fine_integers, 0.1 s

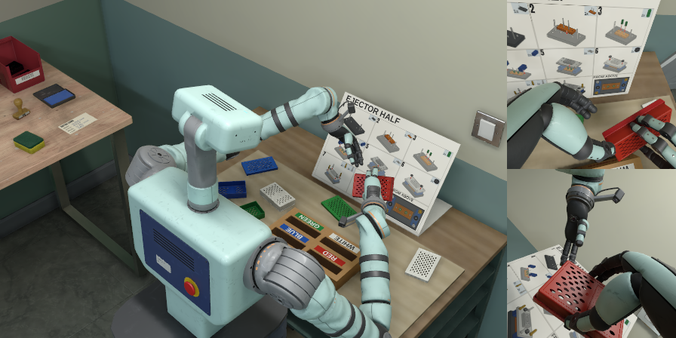R 545 -71 207, 65 42 -63, 51 36 78, 57, tips 14 5 105, 18 74 105, 3 74 105. L 573 4 240, -34 -71 -62, -79 -15 60, 46, tips 13 -10 105, 18 -68 105, 4 -69 105. Base. Camera -638 -813 1353, 55 56 -62, 70 -71 -2
54465,-7115,20715,11710,22205,10458,5683,1353,495,10461,1769,7429,10540,311,7447,10498,57341,404,23994,18817,-12182,1452,4591,1254,-1010,10477,1768,-6806,10541,357,-6915,10534,0,0,0

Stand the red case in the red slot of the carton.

54462,-7134,20709,11712,22208,10454,4160,1448,2728,10250,1770,6122,10441,322,6551,10398,56398,-825,22931,18918,-12048,1366,4618,1265,-974,10479,1763,-6800,10544,353,-6894,10530,0,7,0
